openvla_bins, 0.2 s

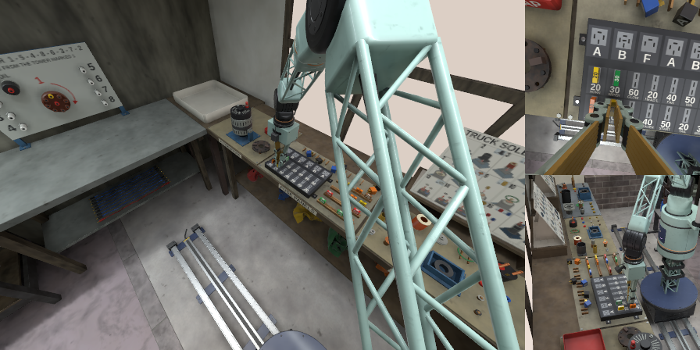R 90 -67 959, 0 67 74, 69 54 -48, 7. Base. Camera 711, 0 -67 -74

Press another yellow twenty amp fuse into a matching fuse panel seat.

128 126 125 128 128 128 1 128 128 128
